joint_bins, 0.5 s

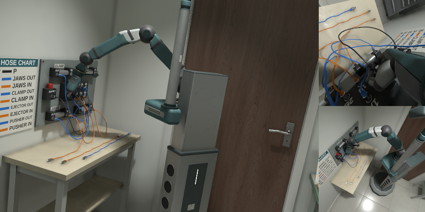R joints -55 39 87 31 -82, 440 496 264, 62 -15 -77, -47 72 -52, 0, tips 18 35 106, 18 57 108, 7 43 68. Torso joints 746. Base. Camera -1303 1143 602, 80 -58 -18, -56 -81 15

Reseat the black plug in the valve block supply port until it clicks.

129 131 122 131 127 0 128 130 127 128 127 127 128 129 126 128 128 128 128
